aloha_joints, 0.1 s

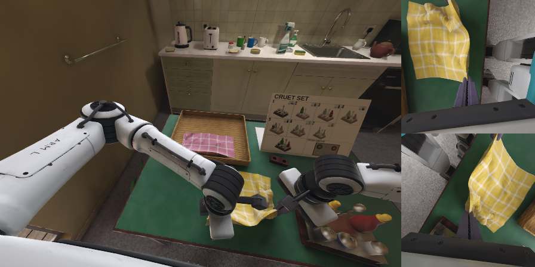R joints 89 60 -111 132 74 -74 -41, 319 -227 93, 1 0 -100, 90 44 1, 2. L joints 79 9 -101 120 74 -84 35, 258 -13 92, 0 0 -100, -98 -21 0, 2. Torso joints 384. Base. Head 9 46. Camera 150 13 594, 69 11 -72, 16 -99 0
[1.379, 0.160, -1.764, 2.089, 1.290, -1.472, 0.606, 0.02, 1.546, 1.045, -1.930, 2.307, 1.292, -1.295, -0.720, 0.02, 0.384, 0.000, 0.000, 0.000, 0.161, 0.798]

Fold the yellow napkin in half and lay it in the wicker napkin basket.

[1.450, 0.208, -1.669, 2.140, 1.400, -1.529, 0.611, 0.03, 1.640, 1.023, -1.857, 2.320, 1.441, -1.378, -0.672, 0.03, 0.385, 0.000, 0.000, 0.000, 0.162, 0.798]
